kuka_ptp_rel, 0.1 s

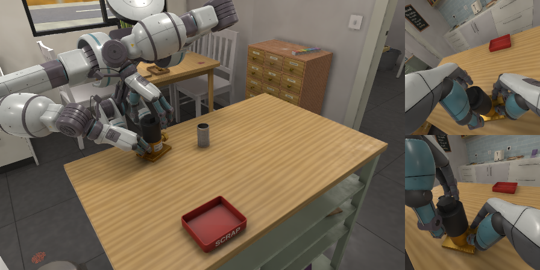R joints -9 84 41 127 107 -41 26, 568 -296 896, -13 63 -76, 98 20 0, 5, tips 21 42 153, 23 79 155, 9 55 78. L joints 150 -3 -95 106 85 -103 132, 558 -246 985, -1 0 -100, -89 -45 1, 94, tips 21 -1 153, 29 -117 155, 5 -115 155. Torso joints 291. Camera 1337 -715 1463, -63 58 -52, 69 72 -3

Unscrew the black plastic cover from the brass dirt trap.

R: PTP_REL {A1 0.03, A2 0.02, A3 0.03, A4 0.01, A5 -0.01, A6 -0.03, A7 0.06}
R: GRIP(0.0)
L: PTP_REL {A1 -0.72, A2 2.87, A3 0.46, A4 2.67, A5 -3.73, A6 5.57, A7 -9.92}
L: GRIP(97.3)
L: SET_index({index_x -0.1, index_y 1.0, index_z 0.1})
